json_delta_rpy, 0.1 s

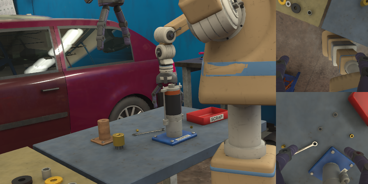R 380 -333 110, 1 0 -100, -98 -22 -1, 92, tips 0 -56 146, 0 52 147. L 301 239 426, 0 0 -100, 0 -100 0, 126, tips 0 75 146, 0 -74 147. Base. Camera -158 1050 470, 43 -88 -19, -90 -43 -7

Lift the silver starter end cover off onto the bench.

{"right": {"position": {"x": -3.4, "y": 5.6, "z": 17.6}, "rotation": {"roll": -0.2, "pitch": 0.1, "yaw": 3.8}, "grip": 0.60, "thumb": {"thumb_x": 0.0, "thumb_y": 3.5, "thumb_z": 0.2}, "index": {"index_x": 0.0, "index_y": -3.6, "index_z": 0.1}}}
